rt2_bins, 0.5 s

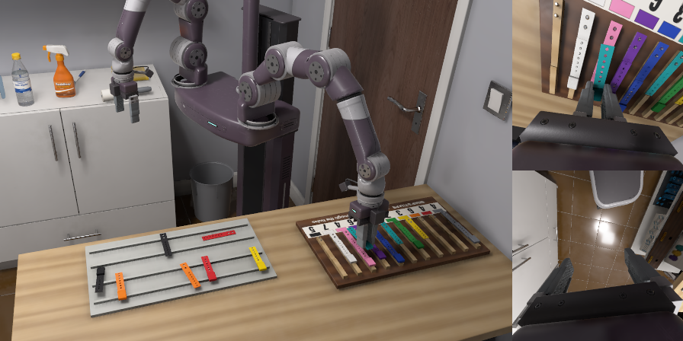R 307 -202 178, 1 0 -100, 0 100 0, 94. L 79 665 68, 3 10 -99, -97 24 0, 19. Base. Camera 1026 1266 950, -57 -63 -53, -76 65 3

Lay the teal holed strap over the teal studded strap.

0 127 128 128 128 128 128 0 59 174 125 132 127 104 255 128 128 128
